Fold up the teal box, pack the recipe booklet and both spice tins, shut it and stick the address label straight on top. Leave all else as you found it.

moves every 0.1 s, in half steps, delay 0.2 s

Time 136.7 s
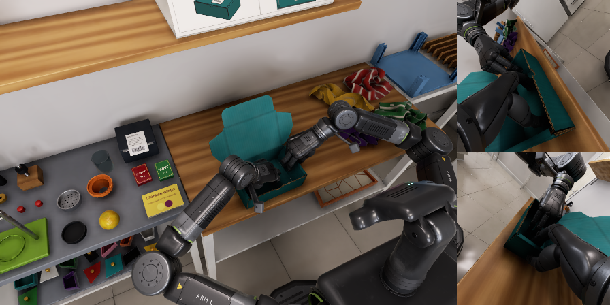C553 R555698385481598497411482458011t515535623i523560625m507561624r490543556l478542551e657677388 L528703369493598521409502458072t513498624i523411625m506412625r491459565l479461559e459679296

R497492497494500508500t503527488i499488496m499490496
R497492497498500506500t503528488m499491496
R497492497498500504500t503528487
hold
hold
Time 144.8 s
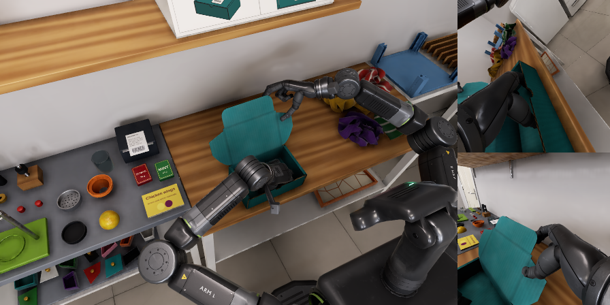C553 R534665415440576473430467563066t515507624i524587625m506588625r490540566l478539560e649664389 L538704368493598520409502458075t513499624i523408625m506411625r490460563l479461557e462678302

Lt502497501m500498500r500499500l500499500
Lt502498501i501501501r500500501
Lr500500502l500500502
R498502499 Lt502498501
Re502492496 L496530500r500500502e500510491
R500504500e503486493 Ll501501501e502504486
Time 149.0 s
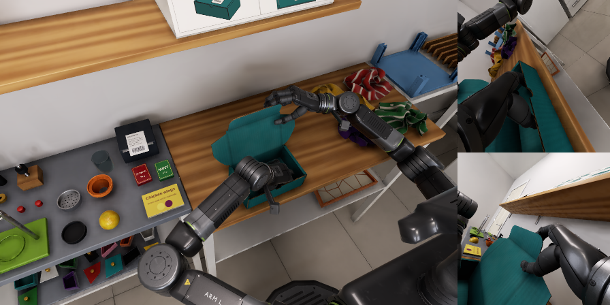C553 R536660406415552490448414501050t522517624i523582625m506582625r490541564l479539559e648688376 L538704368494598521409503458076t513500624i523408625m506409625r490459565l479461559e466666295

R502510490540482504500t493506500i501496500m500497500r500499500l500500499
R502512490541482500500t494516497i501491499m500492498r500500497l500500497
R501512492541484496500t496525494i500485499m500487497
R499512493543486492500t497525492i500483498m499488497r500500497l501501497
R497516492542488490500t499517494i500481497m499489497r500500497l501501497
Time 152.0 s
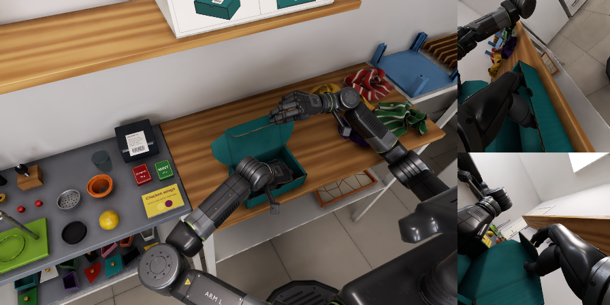C553 R537661403414551496454418466043t515517625i523576626m506576625r491540565l479539560e644691375 L538704368493598521409503458076t513499624i523408625m506409625r490459565l479461559e466666295

R495496507469518495500t500498500i501502500m500501500e530490502
R497494507468520493500t500495499i501506499m500505499
R496492509468520493500t500498499i500503499m500502499 L496524500
R499492506468520493500t500495499i500506499m500505500 L490496509t502500500m500499500
R510488507475518493500t500496500i500503500 L484464517i501500500r500500501
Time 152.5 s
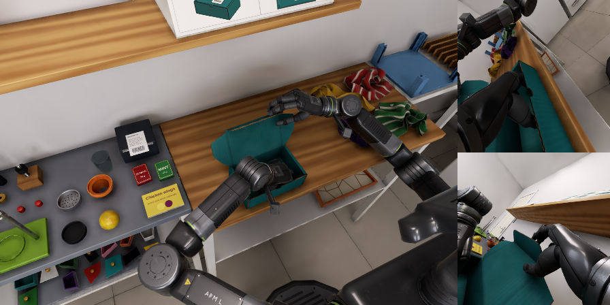C553 R537660404414551495449414497055t515513625i524583625m506581625r491540565l479539560e651688375 L538704368493598521409503458076t513499624i523408625m506409625r490459565l479461559e466666295

R545484513485512495500i500501501 L473432517t501502500i501500500m500498500
R581478515i500499501 L468414504i500499500
R604478517498500499500e570498480 L457416488
R606484513499498497500i500499500e570494478 L447428481501498498500t500501500i500499500m500499500e481466468
R596498496498502484500 L426454470499490497500t500506500i500494500m500493500
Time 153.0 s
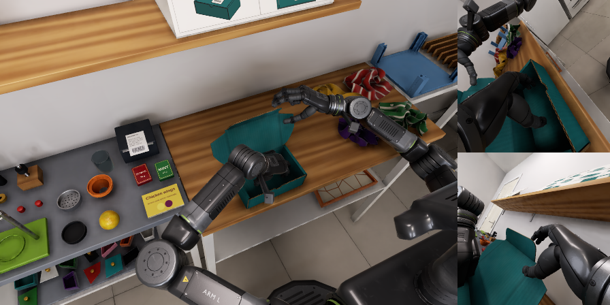C553 R547657408416553496447417516063t515508624i524586625m506585625r491540565l479539560e665683374 L532692371494598520409503458078t515500624i524407625m506407625r490459566l479461559e465661294

R586510472500504470500 L405480457499484497500t500508500i500492500m500491500
R580516456500504459500 L396496448499480497500t500507500
R580518452499504458500 L395498446499478497500i500497500
R583520455498506455500 L393498450497476497500
R583522455499506456500 L394498452497476497500e487492409
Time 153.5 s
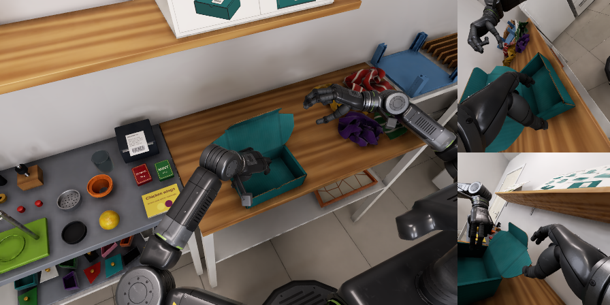C553 R570658404428569498431429518062t515508624i524585625m506585625r491540565l479539560e686671368 L512684362494598519414505449095t515508624i524398625m506398625r490459566l479461559e458658275

R580520456499506458500 L395496455496474498500e492488414
R581522454499506458500 L394494454496472498500
R581520454499506456500 L394494454497470497500
R580520456499504456500 L395494457498468495500
R580520456499504456500 L396494459497464497500
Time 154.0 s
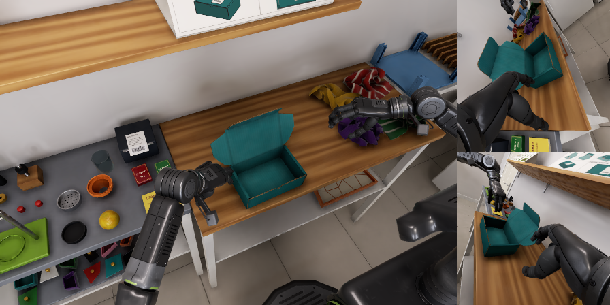C553 R591665393457590500412458523062t515508624i524585625m506585625r491540565l479539560e699660358 L485683350493598516428505431096t515508624i524398625m506398625r490459566l479461559e456656254

R580522456499506458500 L403492462495462496500
R580522456499506458500 L420490468495460496500
R574522460498506460500 L440490478498460495500
R549514473499504473500 L465490489498460495500
L481490498496458494500
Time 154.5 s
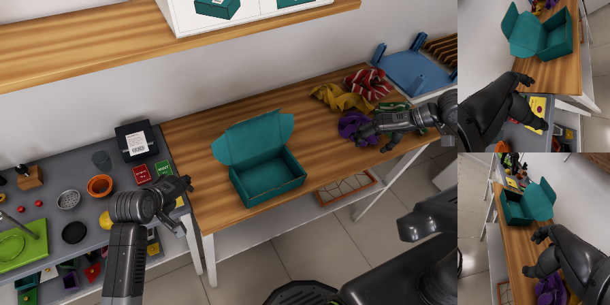C553 R612671382492600501404492528062t515508624i524585625m506585625r491540565l479539560e706655351 L462681341493599511453506412096t515508624i524398625m506398625r490459566l479461559e457655242

L492490509495458496500
L490490518497458497500
L490490524498458495500
L490490528498460495500
L489490530496460494500e495494533
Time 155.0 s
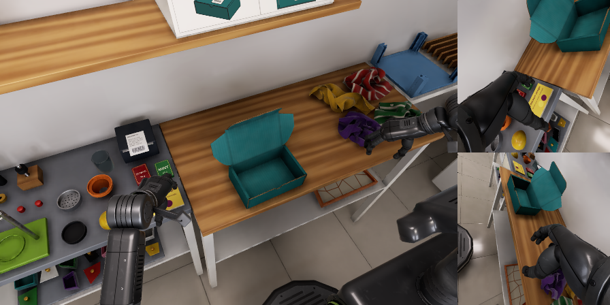C553 R616672380500600500404500529062t515508624i524585625m506585625r491540565l479539560e706655350 L457679342494600506487505401096t515508624i524398625m506398625r490459566l479461559e457655242

L488490534496460494500
L486490533498458495500
L488494532497460497500
L489500530497462497500
L489512530497468497500
